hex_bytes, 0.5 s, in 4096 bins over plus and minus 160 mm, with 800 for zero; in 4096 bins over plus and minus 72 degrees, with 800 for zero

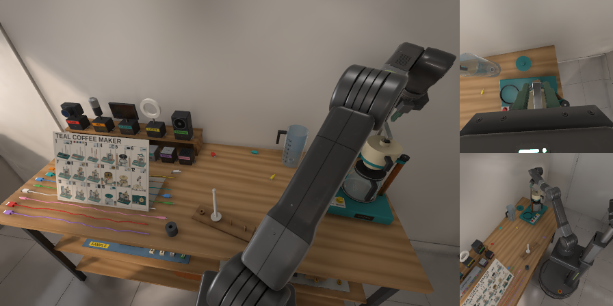R 568 410 688, 9 93 36, 97 0 -24, 28. Base. Camera 780, 0 64 77, 100 0 0

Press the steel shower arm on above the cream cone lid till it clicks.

8717FC8238097C8804BF3800800800
